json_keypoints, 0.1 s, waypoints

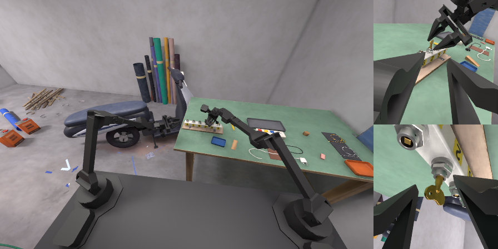R 640 -62 890, 49 36 -79, -85 39 -35, 41. L 539 144 947, 45 -89 -5, -89 -45 0, 26. Camera -124 10 1514, 74 8 -66, 11 -99 0
{"right": {"points": [581.6, -105.0, 985.3, 666.6, -73.9, 900.8, 614.3, -50.1, 879.3]}, "left": {"points": [485.4, 250.8, 953.7, 518.3, 133.3, 947.2, 559.7, 154.0, 947.3]}}

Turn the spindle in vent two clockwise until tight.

{"right": {"points": [582.6, -103.0, 991.9, 668.7, -69.6, 909.3, 616.8, -45.3, 887.8]}, "left": {"points": [485.1, 251.2, 954.0, 517.7, 133.6, 947.0, 559.1, 154.2, 947.1]}}
